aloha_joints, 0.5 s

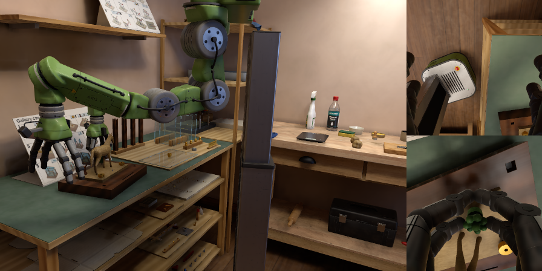R joints -9 16 23 61 134 126 -95, 565 -123 913, 0 -3 -100, -50 -86 2, 0, tips 18 -6 146, 18 7 146, -18 20 147, -18 -19 147. L joints 35 -9 77 45 120 148 -119, 440 450 1046, 0 0 -100, 92 -39 0, 126, tips 18 74 147, 18 -74 147, -18 -74 147, -18 74 147. Torso joints 824. Base. Camera -18 1244 1356, 8 -97 -23, -99 -10 4
[0.614, -0.163, 1.347, 0.783, 2.087, 2.590, -2.074, 1.00, 0.018, 0.074, 0.147, 0.018, -0.074, 0.147, -0.018, -0.074, 0.147, -0.018, 0.074, 0.147, -0.164, 0.287, 0.409, 1.068, 2.338, 2.203, -1.664, 0.00, 0.018, -0.006, 0.146, 0.018, 0.007, 0.146, -0.018, 0.020, 0.147, -0.018, -0.019, 0.147, 0.824, 0.000, 0.000, 0.000]

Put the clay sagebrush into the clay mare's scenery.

[0.614, -0.163, 1.347, 0.783, 2.087, 2.589, -2.074, 1.00, 0.018, 0.074, 0.147, 0.018, -0.074, 0.147, -0.018, -0.074, 0.147, -0.018, 0.074, 0.147, -0.167, 0.290, 0.386, 1.064, 2.357, 2.163, -1.638, 0.00, 0.018, -0.004, 0.145, 0.018, 0.004, 0.144, -0.018, 0.014, 0.145, -0.018, -0.014, 0.145, 0.824, 0.000, 0.000, 0.000]
